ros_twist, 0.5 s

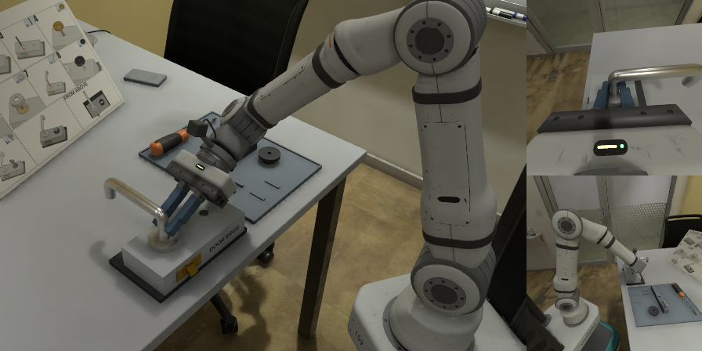R 491 -200 92, 74 47 -48, 54 -84 1, 18. Base. Camera 567 418 691, -28 -73 -62, -95 32 5

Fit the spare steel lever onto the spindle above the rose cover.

twist: {linear: {x: -0.001, y: 0.001, z: -0.001}, angular: {x: 0.00, y: 0.00, z: 0.00}}
gripper: {position: 0.000}
cmd_vel: {linear: {x: 0.000, y: 0.000}, angular: {z: 0.000}}
